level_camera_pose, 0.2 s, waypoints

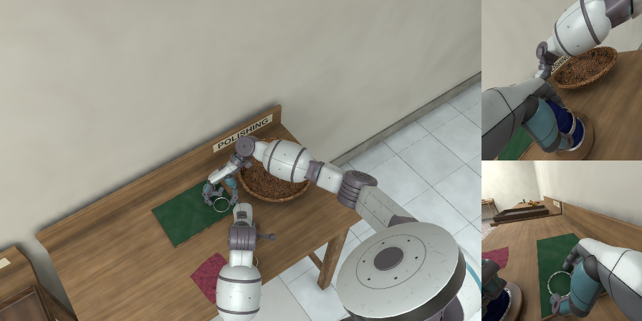R -134 1597 917, 1 82 -58, -100 -1 -2, 41, tips 24 16 147, 22 100 148, 9 54 93. L -36 1540 790, 0 99 17, 12 17 -98, 62, tips 22 -15 153, 30 -98 155, 5 -99 154. Base. Camera 1619, -3 82 57, 100 4 0
R466899479501582442400499498041t500500500i500500500m500500500 L491885448500599517512517402062t500500500i500500500m500500500 B500500500

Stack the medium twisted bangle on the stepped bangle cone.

R467902478500582442400500499033t500507489i503494490 L491886448501599513512513402048t503459491i499526495m501515497
